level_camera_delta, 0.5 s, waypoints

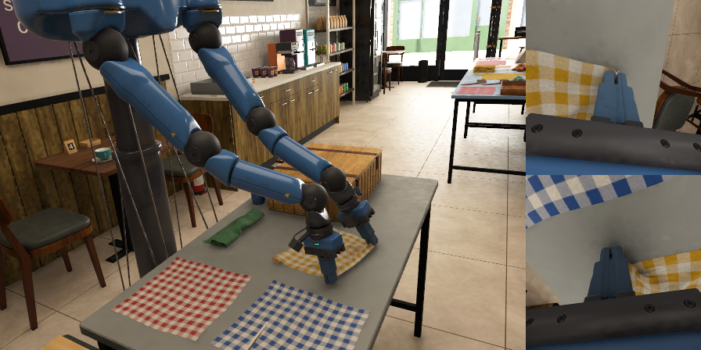R 132 631 903, 16 98 -14, -73 21 65, 2. L 285 631 1080, 48 86 -16, 65 -48 -59, 2. Base. Camera 1451, -3 34 94, 100 7 0

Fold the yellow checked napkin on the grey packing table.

R500499499500500501528 L501500501500500500528
